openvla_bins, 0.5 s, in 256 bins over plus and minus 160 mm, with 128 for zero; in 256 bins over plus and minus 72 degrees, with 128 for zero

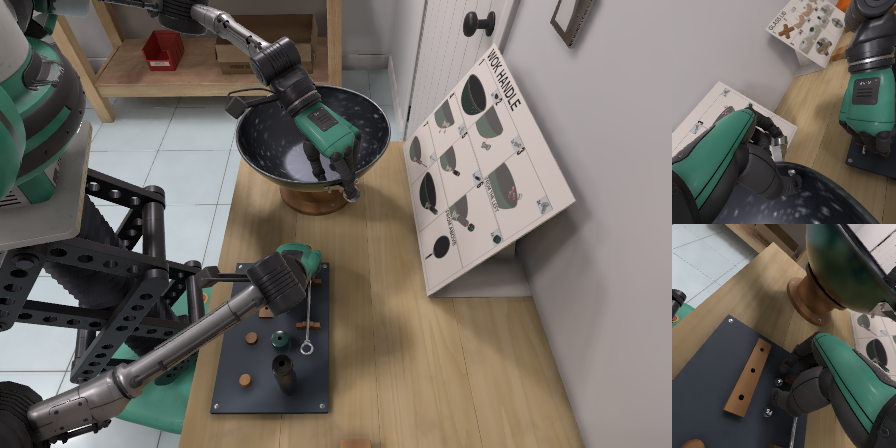R -80 113 719, 2 62 79, 7 -79 62, 12, tips 15 27 124, 15 66 125, 6 43 74, -10 40 66, -21 39 60. L 1 -64 680, 17 73 66, -70 -38 61, 32, tips 15 -13 124, 15 -76 125, 6 -45 63, -10 -43 56, -22 -41 51. Base. Camera 646, -1 -62 -78

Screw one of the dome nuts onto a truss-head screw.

127 128 127 128 129 129 0 128 133 128 128 122 128 128 128 128 128 128 128 128 128 128 128 128 128 128 128 128 45 128 128 128 128 128 128 128 128 128 128 128 128 128 128 128 128 128 128
